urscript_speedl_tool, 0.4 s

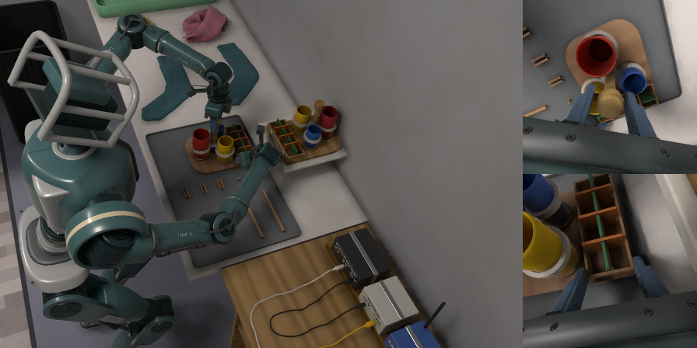R 107 1331 1133, -22 79 58, 93 0 35, 63. L -10 1219 1173, 0 100 0, 26 0 97, 41. Base. Camera 1369, 9 78 62, 99 -11 0

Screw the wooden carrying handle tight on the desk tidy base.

speedl(in_tool([0.000, 0.000, 0.000, 0.00, 0.00, 0.00]), a=5) # right
rq_move(123) # right
speedl(in_tool([0.000, 0.001, 0.000, 0.00, 0.00, -1.92]), a=5) # left
rq_move(159) # left
set_base([0.000, 0.000, 0.000])
